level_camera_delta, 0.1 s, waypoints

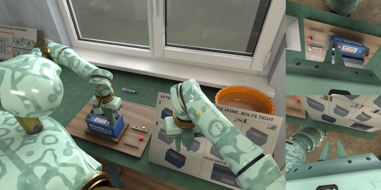R 85 544 368, 1 100 0, 100 -1 4, 21. L -184 630 577, 0 100 0, -92 0 39, 9. Base. Camera 772, -5 66 75, 100 8 0

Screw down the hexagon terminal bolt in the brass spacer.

R500500500501500500500 L500500500500526500491 B500500499
